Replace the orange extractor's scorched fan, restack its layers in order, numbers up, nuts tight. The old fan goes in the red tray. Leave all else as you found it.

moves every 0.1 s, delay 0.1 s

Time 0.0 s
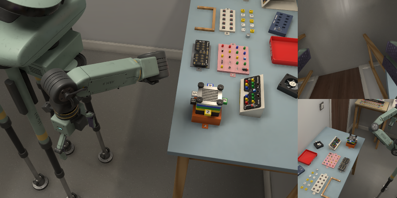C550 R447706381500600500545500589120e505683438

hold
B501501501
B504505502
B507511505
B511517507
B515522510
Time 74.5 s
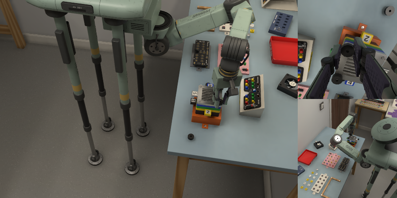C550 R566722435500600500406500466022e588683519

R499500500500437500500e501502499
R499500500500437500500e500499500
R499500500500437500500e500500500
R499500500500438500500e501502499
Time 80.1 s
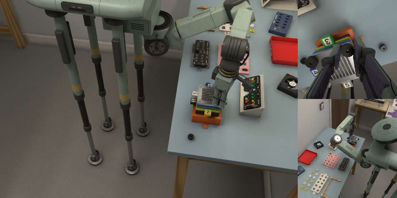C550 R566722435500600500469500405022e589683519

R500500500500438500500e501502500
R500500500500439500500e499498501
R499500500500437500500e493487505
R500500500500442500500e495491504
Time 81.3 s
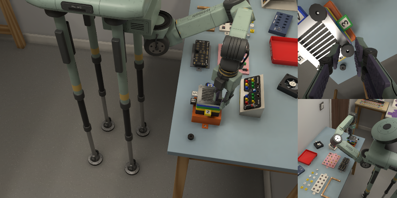C550 R566722435500600500555500416031e590685518

R500500500500563500500
R500500500500561500500e505513494
R500500500500562500500e502505497
R500500500500561500500e501502499
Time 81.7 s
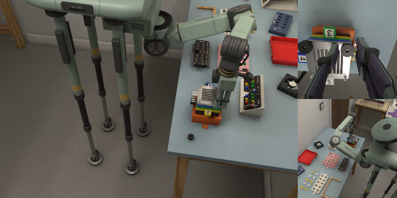C550 R566722435500600500469500405031e592692515

R500500500500562500500e499498501
R500500500500563500500e500500500
R500500500500563500500e500500499
R500500500500563500500e499497501
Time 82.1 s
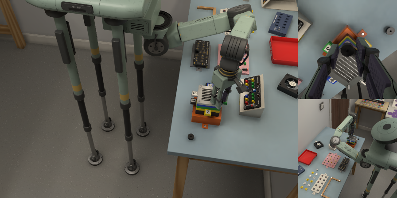C550 R566722435500600500406500465031e593692515

R500500500500563500500e500500499
R500500500500562500500e500500499
R500501500500561500500e499497501
R500500500500563500500e500500499
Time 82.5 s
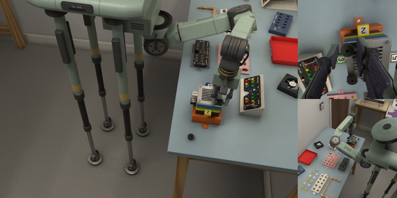C550 R566722435500600500415500552031e592692515

R500500500500562500500e500500499
R500500500500562500500e501503498
R500500500500562500500e500501499
R500500500500562500500e499498501
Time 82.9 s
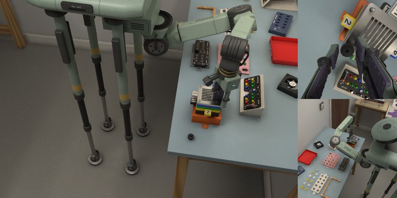C550 R566722435500600500486500599031e593693515

R500500500500563500500e500501499
R500500500500563500500e500500500
R500500500500562500500e499497501
R500500500500562499500e500500499
